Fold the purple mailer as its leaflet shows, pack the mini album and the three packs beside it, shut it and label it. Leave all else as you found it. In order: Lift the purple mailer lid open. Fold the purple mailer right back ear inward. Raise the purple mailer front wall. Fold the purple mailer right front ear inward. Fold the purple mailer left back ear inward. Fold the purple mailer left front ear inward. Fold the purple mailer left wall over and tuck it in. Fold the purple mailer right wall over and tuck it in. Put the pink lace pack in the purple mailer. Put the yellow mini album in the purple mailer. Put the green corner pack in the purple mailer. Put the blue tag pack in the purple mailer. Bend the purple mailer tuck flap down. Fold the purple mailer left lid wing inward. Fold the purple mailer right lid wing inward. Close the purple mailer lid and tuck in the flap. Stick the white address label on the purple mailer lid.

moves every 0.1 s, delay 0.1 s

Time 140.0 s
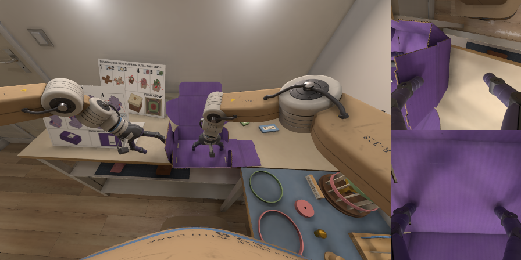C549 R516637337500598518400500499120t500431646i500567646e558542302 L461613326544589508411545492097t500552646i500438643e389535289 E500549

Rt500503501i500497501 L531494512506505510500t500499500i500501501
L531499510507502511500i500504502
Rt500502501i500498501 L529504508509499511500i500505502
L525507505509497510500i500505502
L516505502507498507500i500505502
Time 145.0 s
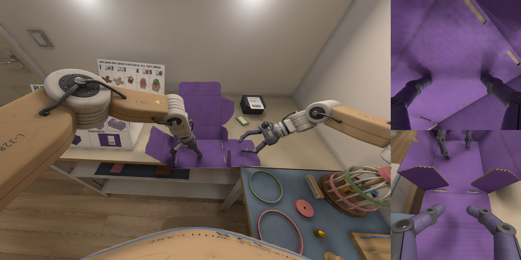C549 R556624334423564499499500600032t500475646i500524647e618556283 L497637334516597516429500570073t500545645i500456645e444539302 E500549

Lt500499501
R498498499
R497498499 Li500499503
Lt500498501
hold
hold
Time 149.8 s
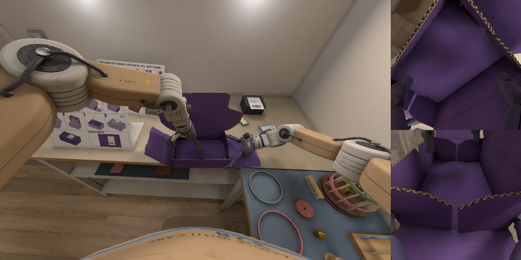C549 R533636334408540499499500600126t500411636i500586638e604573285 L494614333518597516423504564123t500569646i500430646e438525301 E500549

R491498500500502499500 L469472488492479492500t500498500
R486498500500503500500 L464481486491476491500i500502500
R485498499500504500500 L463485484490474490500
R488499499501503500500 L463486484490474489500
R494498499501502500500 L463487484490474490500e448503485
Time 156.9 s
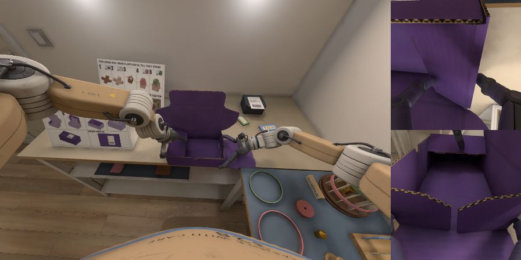C549 R528636334409540504504500600126t500411636i500584639e605575283 L477626339514588545401513506056t500536646i500463646e422535302 E500549

L497508501506499502500t500494499i500508499
L497507500506499501500
L498506500506499500500t500494499i500508499
L498506500505500500500t500494499i500508499
L497505500505500500500t500493499i500508499e503505499
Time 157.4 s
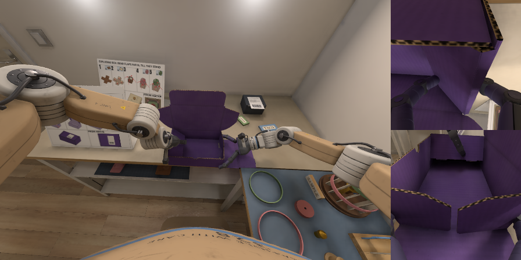C549 R528636334409540504504500600126t500411636i500584639e605575283 L477630340512583554401511505046t500531645i500469646e424539302 E500549

L497504501504499499500t500493499i500508499
L496503501504499498500t500492499i500509499
Rt500516507i500474509 L495503501504499497500t500492499i500510499
Rt500505503i500491504 L494502500504499496500t500491499i500512498
Rt500499499i500501499 L494501500504499495500t500491498i500513497
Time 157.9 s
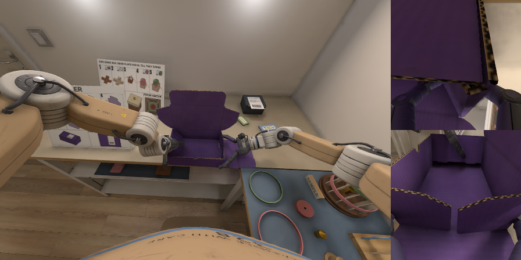C549 R528636334409540504505500600126t500410635i500584638e605575283 L475632341514578561401513505031t500523645i500476645e421541302 E500549

Rt500497498i500503499 L493500500504500493500t500490498i500514497
Rt500496497i500503499 L492499500504500492500t500490498i500514496e472509494
L494498500503499494500t500490498i500514496
L497498499t500490497i500514495
Lt500490497i500514495
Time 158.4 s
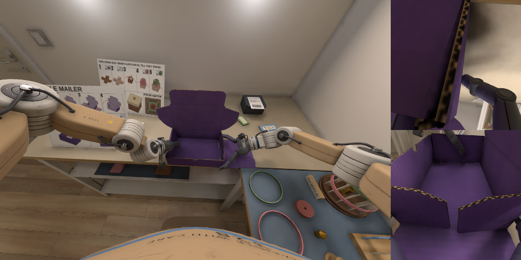C549 R528636334409540504504500600126t500406632i500589636e605575283 L473632341520574565403522505010t500513643i500487643e413544300 E500549

Rt500499499i500502499 Lt500494499i500507499
Rt500507505i500488506 Lt500497500i500503500
Rt500516509i500473511 Lt500498500i500502500
Rt500522511i500462512 Lt500500501i500499500
Ri500467510 Lt500499500i500501500
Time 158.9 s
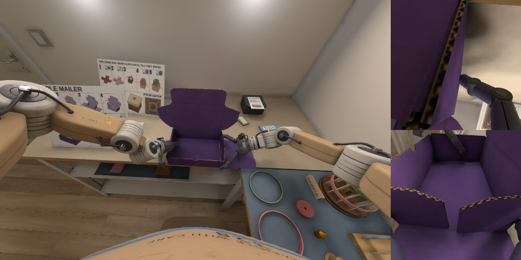C549 R529636334409540504504500600126t500409634i500583639e605575283 L472632341520574565403522505008t500512644i500488644e413544300 E500549

Rt500520509 Lt500494498i500506498
Rt500519509i500471509 Lt500492497i500510496
Ri500472509 Lt500490496i500512495
Rt500518509 Lt500488495i500513494
Ri500473509 Lt500486494i500516493
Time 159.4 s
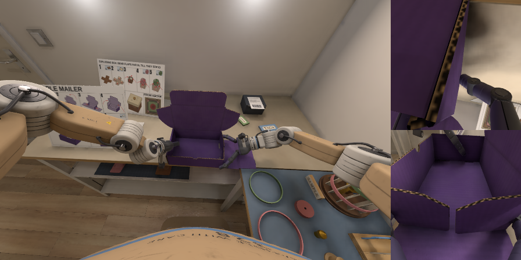C549 R529636334409540504504500600126t500409634i500582640e605575283 L472632341520574565403522505005t500511644i500490644e413544300 E500549

Lt500484493i500519491
Rt500517509i500475509 Lt500483491i500522489
Rt500516508i500476509 Lt500481489i500525486
Rt500515507i500477508 Lt500480489i500526485
Rt500514507i500479508
Rt500512506i500481507 L501499499501500501500t500483491i500523487
Rt500513507 L501505499503500505500t500488494i500516492
L502511499505500510500t500491496i500512495
L502515498506500514500t500493497i500508497
L502516498505499514500t500495499i500506498
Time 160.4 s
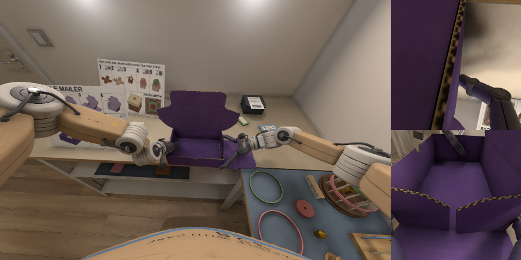C549 R529636335409540504505500600126t500409635i500583639e605575283 L472634342513571569401513505004t500510644i500490644e420548301 E500549

L502509498503499509500t500496499i500505499
L502508498502499504500t500497499
L501510499t500498499i500505498
L501511499t500499500i500504499
L501511499
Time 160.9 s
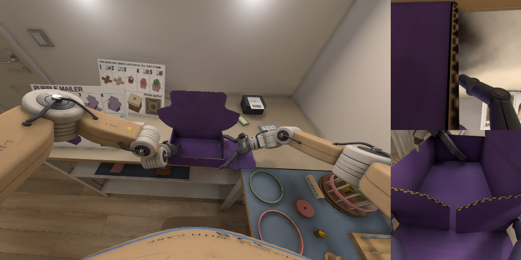C549 R529636335409540504504500600126t500409635i500583639e605575284 L472636342507571570400503507006t500511644i500488645e423550302 E500549

L500512499t500498500
hold
Lt500497499
hold
L500512500
